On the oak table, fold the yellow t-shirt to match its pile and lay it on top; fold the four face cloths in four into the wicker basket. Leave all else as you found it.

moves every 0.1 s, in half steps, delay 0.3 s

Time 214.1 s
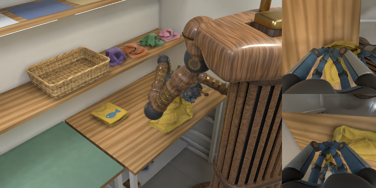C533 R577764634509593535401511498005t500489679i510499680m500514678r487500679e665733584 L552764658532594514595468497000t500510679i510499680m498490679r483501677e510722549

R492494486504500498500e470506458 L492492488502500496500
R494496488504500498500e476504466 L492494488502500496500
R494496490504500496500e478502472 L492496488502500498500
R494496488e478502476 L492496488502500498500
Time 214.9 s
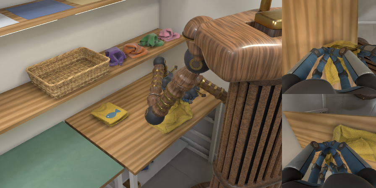C533 R573762629513592538401515498005t500489679i510499680m500514678r488500679e654736570 L548762654536592517593464496000t500510679i510499680m498490679r483501677e511725542

R492496488504500496500e482498482 L492496488502500498500
R490494486504500496500e480496482 L490496486504500496500
R488496484506500496500e480498482 L488496484504500496500
R488496482506500496500e480498484 L488496484504500496500
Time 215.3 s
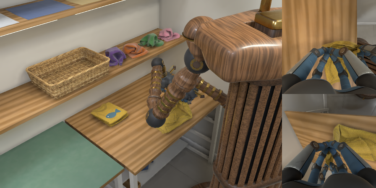C533 R571761627515590540401517498005t500489679i510499680m500514678r488500679e651736565 L546760652538591519593463495000t500510679i510499680m498490679r483501677e512727539

R488496484504500496500e480498484 L488496484504500496500
R488496484504500496500e480496484 L488496484504500498500
R492498486e486498488 L492496488502500498500
R498498494
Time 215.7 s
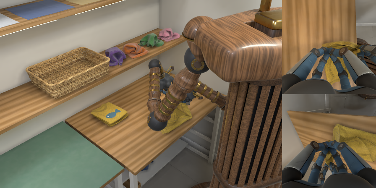C533 R568760624518588543402520499005t500489679i510499680m500514678r488500679e647736561 L543760649540589522591460494000t500510679i510499680m498490679r483501677e515729534

hold
R502498500
hold
hold
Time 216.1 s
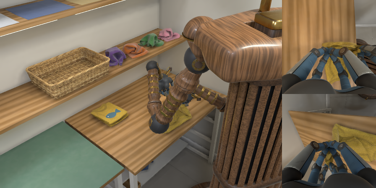C533 R566760622520587545402522500005t500489679i510499680m500514678r488500679e644735558 L541759646542588523591458493000t500510679i510499680m498490679r483501677e516730531

hold
hold
L504500498
hold
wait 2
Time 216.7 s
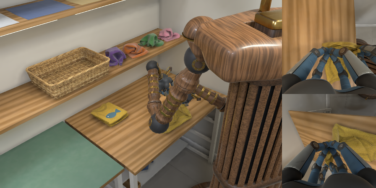C533 R566760622519587545402522500005t500489679i510499680m500514678r488500679e644735558 L541759646542588523591458493000t500510679i510499680m498490679r483501677e516730531

hold
L502498498
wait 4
Le484492500
Le464484496
Le452480496
Le448476496
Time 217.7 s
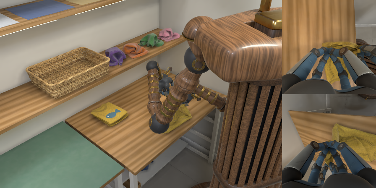C533 R566760622519587545402522500005t500489679i510499680m500514678r488500679e644735558 L541760646542588523591458493000t500510679i510499680m498490679r483501677e516730531

Le446472496
Le444470498
Le444468500
Le444466502
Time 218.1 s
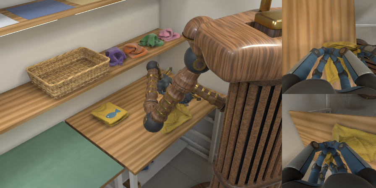C533 R566760622519587545402522500005t500489679i510499680m500514678r488500679e644735558 L541760646542588523591459493000t500510679i510499680m498490679r483501677e508726530

Le446462502
Le446460504
Le448458506
Le448456508
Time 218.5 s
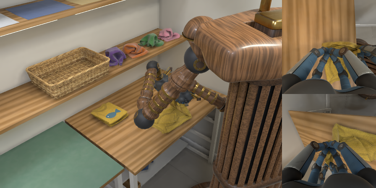C533 R566760622519587545402522500005t500489679i510499680m500514678r488500679e644735558 L541760646542588523591459493000t500510679i510499680m498490679r483501677e495719529

Le450454508
Le452452510
Le454450512
Le462456512
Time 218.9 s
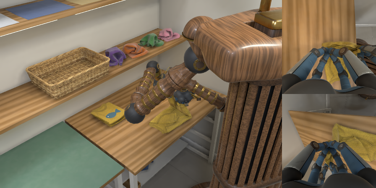C533 R566760622519587545402522500005t500489679i510499680m500514678r488500679e644735558 L541760646542588523591459493000t500510679i510499680m498490679r483501677e484710531

hold
hold
hold
hold
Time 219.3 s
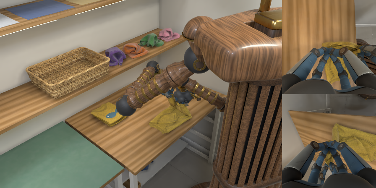C533 R566760622519587545402522500005t500489679i510499680m500514678r488500679e644735558 L541760646542588523591459493000t500510679i510499680m498490679r483501677e474699533

hold
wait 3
R486500482504500496500e482496490 L488500482504500496500
R472502466508500492500e468492478 L472500466510500492500
R464504458512498490500e464490476 L464504458512500490500
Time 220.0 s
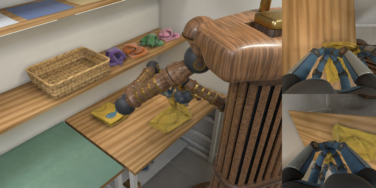C533 R566760622519587545402522500005t500489679i510499680m500514678r488500679e644735558 L541760646542588523591458493000t500510679i510499680m498490679r483501677e474699533

R464510458512498490500e466490480 L464510460510500490500
R466516460510500490500e466490484 L466518462510500490500
R470522464510500492500 L468522464510500490500
R470526466510500492500 L470524466508500492500
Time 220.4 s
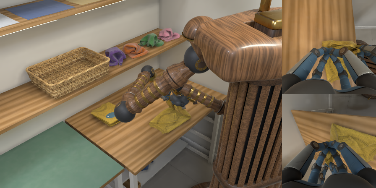C533 R559761615524583550404528501005t500490679i510499680m500514678r488500679e639734555 L535761640547583529588454490000t500510679i510499680m498490679r483501677e474701521

R472528468508500492500 L472528468508500492500
R474528470508500492500 L474528470508500492500e514508456
R476528470508498494500 L476528470508502492500e512506462
R478528472506498494500 L476528472506502494500
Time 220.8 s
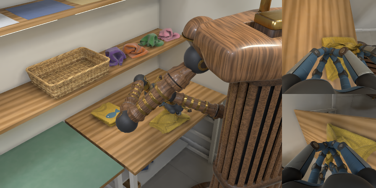C533 R552766608531577556406535504005t500490679i510499680m500514678r488500679e633732552 L527766632553578535585448487000t500510679i510499680m498490679r483501677e476705506

R480528476506500494500 L480528476506500494500
R480526478506500496500 L482528478506500496500
R482526478504500498500 L484526480504500496500
R486524480504500498500 L484524480504500496500
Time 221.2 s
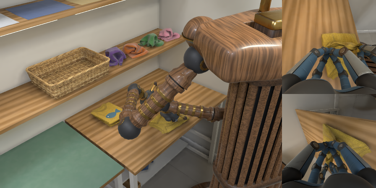C533 R547772602535571561409540505005t500490679i510499680m500514678r488500679e627730550 L522772626557572539581444483000t500510679i510499680m498490679r483501677e480707497

R486522482504498496500 L486522482504500496500
R488520484502498496500 L488520484504500496500
R490518486502500498500 L490518486
R494510490 L492512490502500498500
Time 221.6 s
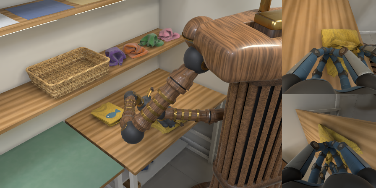C533 R542778598537568564410543507005t500490679i510499680m500514678r488500679e621727548 L518778622560568542579442481000t500510679i510499680m498490679r483501677e484709491

hold
R502498498
L504498498
hold
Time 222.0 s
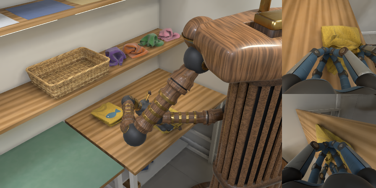C533 R540781595539566565411544508005t500490679i510499680m500514678r488500679e617725547 L515782620561566543578441480000t500510679i510499680m498490679r483501677e486711489

hold
hold
hold
hold
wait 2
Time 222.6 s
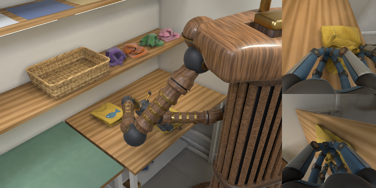C533 R540781595538566565411544508005t500490679i510499680m500514678r488500679e617725547 L515782620561566543578441480000t500510679i510499680m498490679r483501677e486711489

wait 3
R496500492 L494498494
R490502484 L488500486
R486502478 L480500482
R484502476 L478502480
R484504476 L476504478e492490488
R482506476 L476506476e480478488
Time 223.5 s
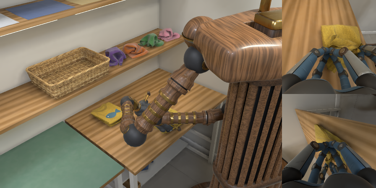C533 R538782593538566565411544508005t500490679i510499680m500514678r488500679e616724547 L513782618561566543578441480000t500510679i510499680m498490679r483501677e486710488

R484508476 L476510476e472470490
R486510476 L478512478e482480492
R488510480 L484510482
R492508486 L488506486
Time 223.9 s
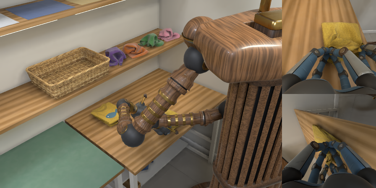C533 R534783588538566565411544508005t500490679i510499680m500514678r488500679e611721545 L508783613561566543578441480000t500510679i510499680m498490679r483501677e484708485

R496504492 L494502492
hold
hold
L502498498
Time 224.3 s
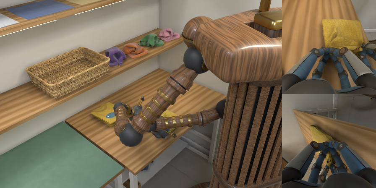C533 R531786584538566565411544508005t500490679i510499680m500514678r488500679e607718543 L504786610561566543578441480000t500510679i510499680m498490679r483501677e482705483

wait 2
R502496498
R500494498t500526481i462501468m500464473r538500470 L500496498t500474481i463501468m502537470r533499476
R500494496t500509492i484501486m500484489r517500487 L498492496t500492492i485501486m502515487r516499491
R500494496t500490500i508501497m500504499r495500498 L498492494t500510499i508501497m502492498r498499500
R500492496t500487500i514502499m500510501r489500500 L500494496t500513500i514500499m502485500r493499502
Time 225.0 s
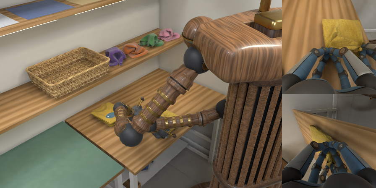C533 R531786584538566565411544508005t500490679i510499680m500514678r488500679e607718543 L504786610561566543578441480000t500510679i510499680m498490679r483501677e482705483

R500492496t500487500i515502500m500511502r488500500 L500494496t500513501i515499501m502483503r492499503
R500496496t500492500i511501502r490500501 Li511499502m501489502
Rt500498500i503500501m500503501r496500501 Lt500502500i503500501m500497501r497500501
Rt500501501r500500501 L504498500t500499501
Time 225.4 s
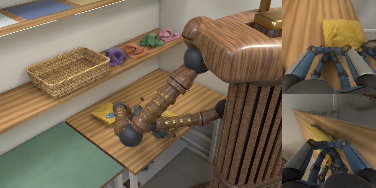C533 R531785584538566565411544508015t500482678i515499677m500517677r484500677e606718543 L503785609561566543578441480013t500518678i515500677m500486676r482500677e482705482

Rt500502500m500499500 Lr501500499
Rt500501500 Lt500499500r501500500
hold
R504498500
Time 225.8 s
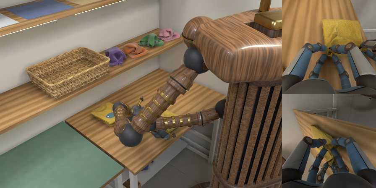C533 R530784583538566565411544508030t500475679i525500679m500525679r475500679e606718543 L503784609561566543578441480030t500525679i525500679m500476679r476500679e482704482

hold
hold
R502498500
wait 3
R498490492498500502500t500495500i505500500m500505500r495500500 L496492494496500504500t500505500i505500500m500495500r494500500
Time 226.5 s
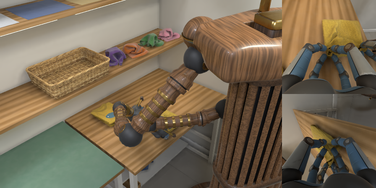C533 R530784584538566565411544508028t500476679i524500679m500524679r476500679e606718543 L503784609561566543578441480028t500524679i524500679m500476679r476500679e482704482

R492482484494500506500t500489500i511500500m500511500r489500500 L492484488494500508500t500511500i511500500m500489500r489500500
R488476482490500510500r490500500 L488478486492500510500
R490474482490500510500 L486476484490500510500
R494472482490500510500 L488474488490500512500
R498470486488500512500 L486472490488500514500
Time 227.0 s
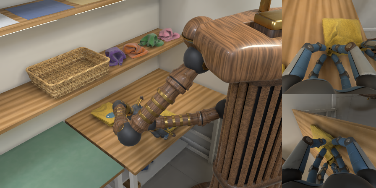C533 R529783582537568563410543507037t500471679i528500678m500528679r472500679e607718542 L502783608560569542580442481037t500529679i528500678m500472678r472500679e480702481

R506470492486500514500 L488470498488498514500
R518470500486502514500 L492466506488498514500
R528468506486502514500 L496464516486500516500e456456536
R538470514484500514500 L498462524484500516500
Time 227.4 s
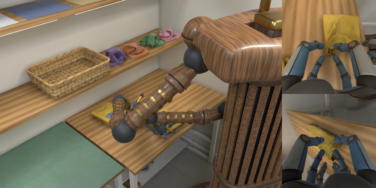C533 R527777578530576557406535503050t500465679i535500679m500535679r465500679e610720542 L498778605553577536585449486050t500535679i535500679m500465679r466500679e474695480

R546472522484500514500 L504464532484500516500
R550476528484500514500 L508466536484500516500
R550482530484500516500 L512470540484500518500
R548486530484502516500 L516474542486500518500
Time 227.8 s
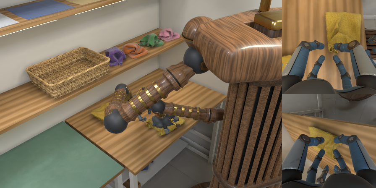C533 R532771579521586547403524500050t500465679i535500679m500535679r465500679e620726544 L495771608543586527590458492050t500535679i535500679m500465679r466500679e465686487

R544490530484502514500 L522480540486500518500
R540494532484500514500 L524486536486500516500
R538496532486500514500 L526490534486500516500
R534500530486500512500 L528494530486498516500e496480586
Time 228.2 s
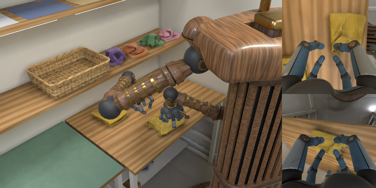C533 R542767585510593536401511497050t500465679i535500679m500535679r465500679e634733548 L497765616531594516595469497050t500535679i535500679m500465679r466500679e458679504

R530502528486500512500 L528498528488500514500
R528502528488502512500 L526500526488500514500
R526504524490500512500 L524500524490500512500
R524504522490500510500 L524500520490500512500
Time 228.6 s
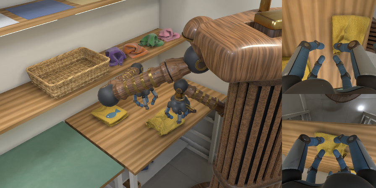C533 R549766592500597524400500496050t500465679i535500679m500535679r465500679e644736551 L502763624519598506598481500050t500535679i535500679m500465679r466500679e456675523

R520502518490500508500 L522500516492500510500
R516502516492500508500 L518500514494500508500
R510502510 L510500508496500506500
hold
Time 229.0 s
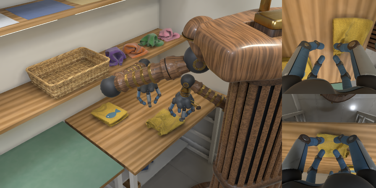C533 R554767597491598516400491497050t500465679i535500679m500535679r465500679e652737553 L507764629510599497599490501050t500535679i535500679m500465679r466500679e458673538

L502498498
hold
hold
hold
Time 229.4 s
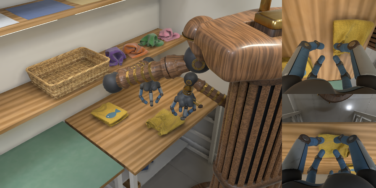C533 R556768600488598512401488497050t500465679i535500679m500535679r465500679e654738554 L509764631506600494600494502050t500535679i535500679m500465679r466500679e460673544

L504498500
hold
hold
hold
